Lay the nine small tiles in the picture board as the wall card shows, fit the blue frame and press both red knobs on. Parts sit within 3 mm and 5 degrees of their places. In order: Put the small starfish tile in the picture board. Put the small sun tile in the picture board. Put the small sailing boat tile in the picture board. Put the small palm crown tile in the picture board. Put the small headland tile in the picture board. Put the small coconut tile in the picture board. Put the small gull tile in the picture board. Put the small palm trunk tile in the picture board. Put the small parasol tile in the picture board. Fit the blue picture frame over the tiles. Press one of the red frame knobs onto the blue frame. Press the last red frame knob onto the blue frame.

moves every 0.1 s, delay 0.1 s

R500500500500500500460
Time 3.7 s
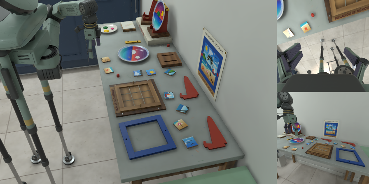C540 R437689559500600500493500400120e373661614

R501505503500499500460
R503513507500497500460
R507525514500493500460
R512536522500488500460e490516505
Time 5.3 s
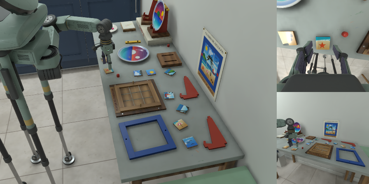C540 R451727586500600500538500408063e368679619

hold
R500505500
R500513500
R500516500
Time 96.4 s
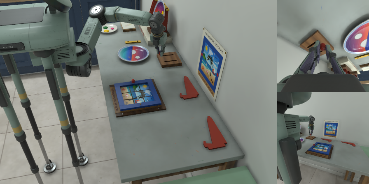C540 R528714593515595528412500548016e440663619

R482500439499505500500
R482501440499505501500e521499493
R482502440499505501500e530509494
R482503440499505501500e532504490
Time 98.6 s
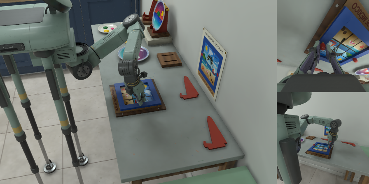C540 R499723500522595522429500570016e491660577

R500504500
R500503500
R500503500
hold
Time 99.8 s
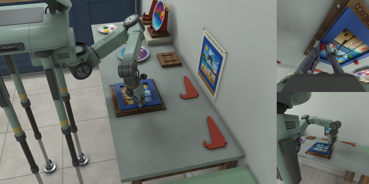C540 R499726500523595522429501570016e492660576

R500511501
R500512501
hold
hold
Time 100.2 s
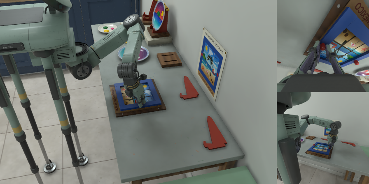C540 R499727500523595523429501570016e492660576

hold
hold
R500506501
R500502501
R500500500
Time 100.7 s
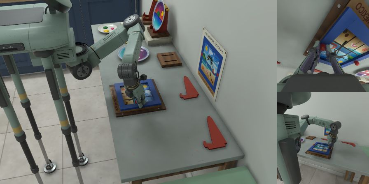C540 R499727500523595522429501570016e492660576

R500498500
R500497500
hold
hold
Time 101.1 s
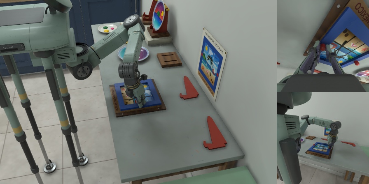C540 R499727500522595522429500570016e492660577

hold
R500500500
R500501500500500500517
hold
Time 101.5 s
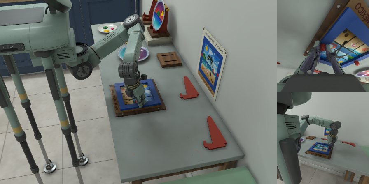C540 R499727500522595522429500570017e492661577

hold
hold
hold
hold
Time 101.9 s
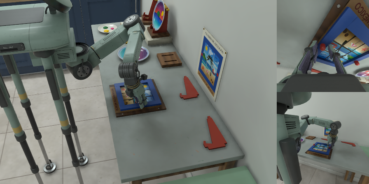C540 R499727500522595522429500570033e492661577

R500498500500500500527
R500485500
R500471500e495492502
R499461500
R500457500
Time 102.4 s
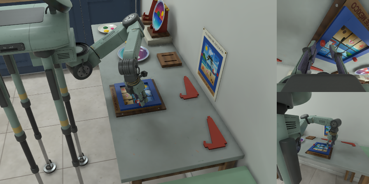C540 R499718500522595522429500570049e489657577

R500457500
R500459500
R500469500e495491498
R500479500
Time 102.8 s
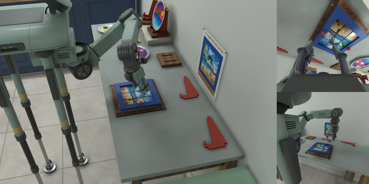C540 R499699500522595521429501570060e486651577

R500490500
hold
hold
hold
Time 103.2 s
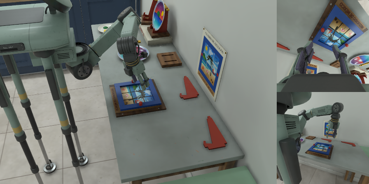C540 R499696500522595522429500570060e485650576

hold
hold
hold
hold
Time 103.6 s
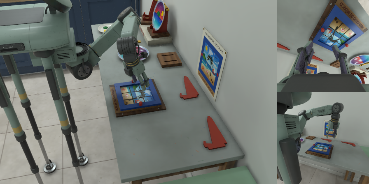C540 R499696500522595522429500570060e485650576

hold
hold
hold
hold
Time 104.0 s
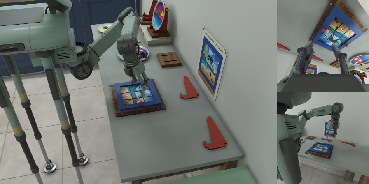C540 R499696500522595522429500570060e485650576

done
